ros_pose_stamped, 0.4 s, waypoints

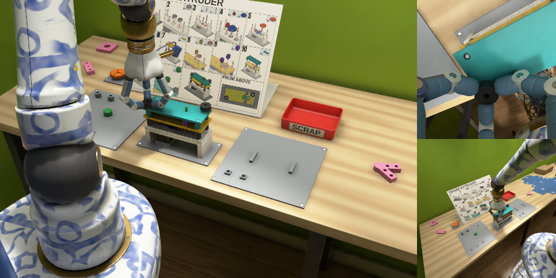R 444 50 112, 1 1 -100, -90 -43 -1, 20, tips 0 -18 132, 15 9 132, -16 9 132. Base. Camera -343 -363 694, 75 25 -62, 31 -95 -1
pose: {position: {x: 0.4445, y: 0.0505, z: 0.1124}, orientation: {x: -0.846, y: 0.534, z: -0.001, w: 0.005}}
gripper: {position: 0.0200}
thumb: {thumb_x: 0.0000, thumb_y: -0.0178, thumb_z: 0.1318}
index: {index_x: 0.0155, index_y: 0.0088, index_z: 0.1325}
middle: {middle_x: -0.0161, middle_y: 0.0089, middle_z: 0.1319}
base: {forward: 0.0000, left: 0.0000, turn_left: 0.000}

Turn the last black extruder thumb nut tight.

pose: {position: {x: 0.4449, y: 0.0518, z: 0.1146}, orientation: {x: -0.937, y: 0.349, z: -0.004, w: 0.007}}
gripper: {position: 0.0251}
thumb: {thumb_x: 0.0000, thumb_y: -0.0211, thumb_z: 0.1315}
index: {index_x: 0.0179, index_y: 0.0098, index_z: 0.1322}
middle: {middle_x: -0.0192, middle_y: 0.0105, middle_z: 0.1314}
base: {forward: 0.0002, left: 0.0000, turn_left: 0.000}
